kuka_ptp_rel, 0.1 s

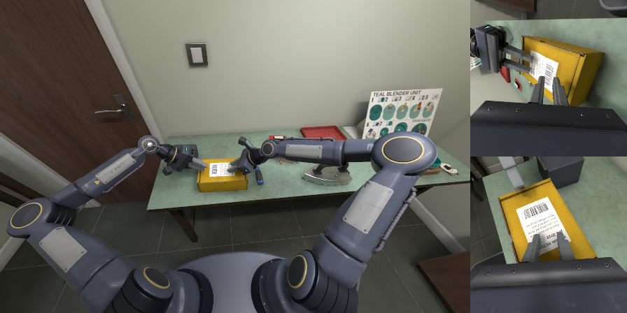R joints 29 40 48 108 -21 24 132, 495 -32 95, 26 66 -70, 93 -36 1, 30. L joints 51 65 85 97 137 -62 -143, 487 92 120, 3 -77 -64, -3 64 -77, 14. Torso joints 432. Base. Camera 52 -7 645, 68 -6 -73, -9 -100 0

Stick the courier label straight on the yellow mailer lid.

R: PTP_REL {A1 -0.05, A2 -0.09, A3 0.02, A4 0.05, A5 0.04, A6 0.00, A7 0.08}
R: GRIP(29.9)
L: PTP_REL {A1 3.25, A2 -2.93, A3 1.23, A4 3.37, A5 0.67, A6 2.95, A7 2.88}
